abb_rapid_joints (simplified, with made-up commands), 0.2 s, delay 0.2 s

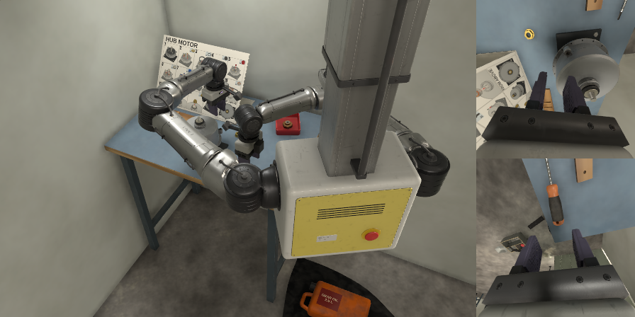R joints 91 -12 -93 95 91 -87 -126, 333 194 949, 0 0 -100, 80 -60 0, 52. L joints 103 43 -109 84 101 -81 81, 599 289 971, 0 0 -100, -67 74 0, 30. Torso joints 274. Base. Camera -666 278 1922, 72 -3 -69, -9 -100 -4
T_ROB_R: MoveAbsJ [91.2,-12.1,-92.6,95.2,90.8,-87.1,-125.8], v10, fine, tool0;
T_ROB_R: g_MoveTo 51.8;
T_ROB_L: MoveAbsJ [103.0,43.0,-108.8,84.4,100.6,-81.4,80.9], v10, fine, tool0;
T_ROB_L: g_MoveTo 29.6;
Set_torso [273.7];
Set_base [0.0,0.0,0.0];

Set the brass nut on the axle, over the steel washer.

T_ROB_R: MoveAbsJ [91.2,-12.1,-92.5,95.3,90.9,-87.1,-125.7], v10, fine, tool0;
T_ROB_L: MoveAbsJ [97.2,33.4,-111.5,77.1,100.3,-74.7,116.0], v300, fine, tool0;
Set_base [0.1,-0.1,0.0];
